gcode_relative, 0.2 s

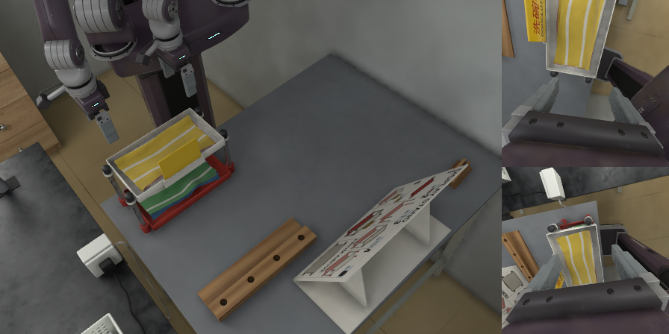R 269 -323 335, 1 0 -100, -99 -13 -1, 94. L 240 -91 334, 0 -1 -100, -99 -14 0, 94. Base. Camera 1125 -355 1122, -54 27 -80, 53 84 -8

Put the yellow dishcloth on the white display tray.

T1 G91 G1 X2.1 Y-0.6 Z9.0
T2 G91 G1 X1.4 Y2.2 Z8.5 A0.3 B0.1 C0.0 S93.8
